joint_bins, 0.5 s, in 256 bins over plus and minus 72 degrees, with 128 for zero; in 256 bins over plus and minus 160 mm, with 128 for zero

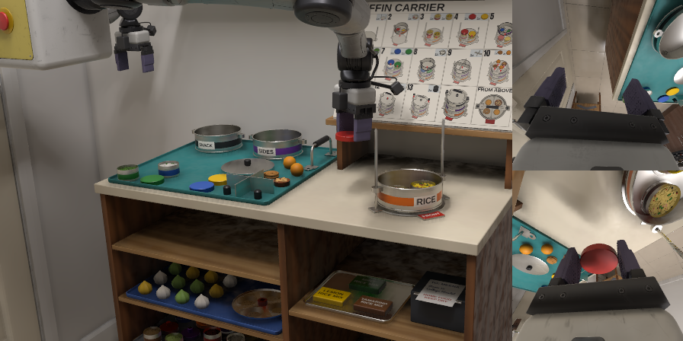R joints 78 68 -106 91 87 -65 53, 474 -470 142, -4 2 -100, -48 -88 0, 59. L joints 53 43 -50 92 64 -103 37, 559 300 239, 0 0 -100, 0 -100 0, 94. Torso joints 490. Base. Camera -860 -1215 532, 76 58 -29, 60 -80 -5

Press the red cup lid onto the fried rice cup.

123 134 129 98 149 123 102 132 128 128 128 128 128 128 128 255 129 128 128 128
